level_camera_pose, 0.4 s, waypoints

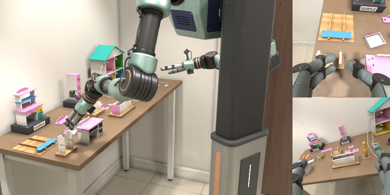R 106 438 1786, -94 26 23, 30 28 91, 126, tips 0 -75 146, 12 74 147, -12 74 147. L -306 560 1355, -53 81 25, 39 -2 92, 20, tips 0 19 146, 12 -18 147, -12 -18 146. Base. Camera 682, 0 31 95, 100 1 0
R526609696406526523530528591126t500500500i500500500m500500500 L424640589447581525539498592020t500500500i500500500m500500500 B500500500

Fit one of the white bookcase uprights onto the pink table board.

L418640576431566529539500592022t500501500i500499500m500499500
